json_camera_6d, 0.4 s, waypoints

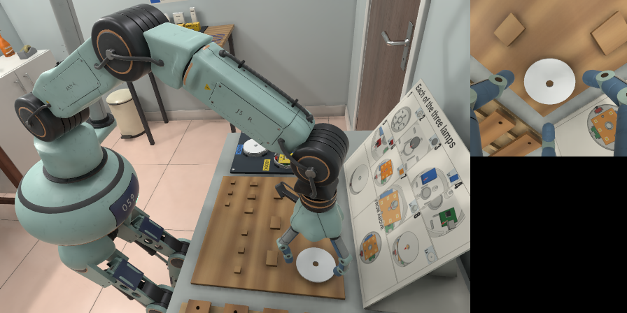R 162 192 623, 13 78 62, 98 -20 4, 92, tips 0 -54 147, 46 27 147, -47 27 147. Base. Camera 617, -14 -78 -61
{"arm": {"position": [0.162, 0.192, 0.623], "rotation": [-0.155, -0.597, 0.787, 0.979, -0.198, 0.042], "gripper": 0.092, "thumb": [0.000, -0.054, 0.147], "index": [0.046, 0.027, 0.147], "middle": [-0.047, 0.027, 0.147]}, "base": [0.000, 0.000, 0.000]}

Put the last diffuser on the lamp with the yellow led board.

{"arm": {"position": [0.169, 0.226, 0.650], "rotation": [-0.148, -0.591, 0.793, 0.980, -0.197, 0.036], "gripper": 0.092, "thumb": [0.000, -0.054, 0.147], "index": [0.047, 0.027, 0.147], "middle": [-0.047, 0.027, 0.147]}, "base": [0.000, 0.000, 0.000]}
